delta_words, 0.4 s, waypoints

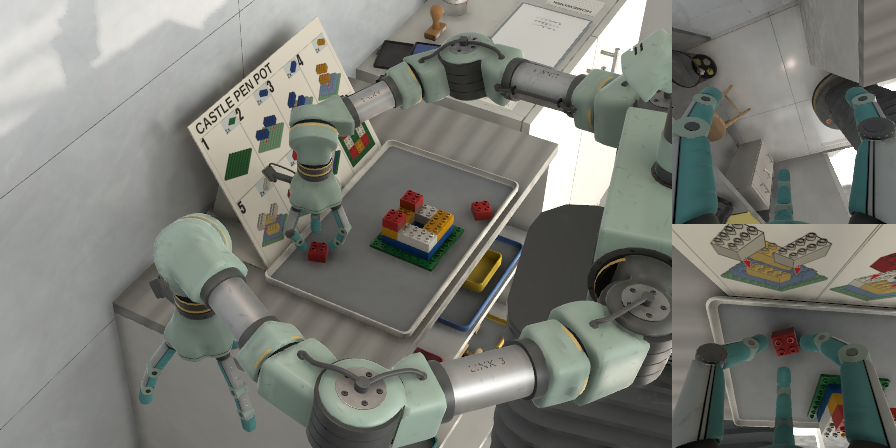R -40 1319 1493, 0 100 0, 83 0 55, 43, tips 0 -29 146, 26 15 146, -26 15 146. L -170 1113 970, 0 100 0, 31 0 95, 142, tips 0 82 147, 71 -41 147, -71 -41 147. Base. Camera 2171, 0 65 76, 100 0 0

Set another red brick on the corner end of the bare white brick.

R down 24 ccw 1 close 9t500505500i496499500m503499500 L right 0 tipaway 0 B500500500
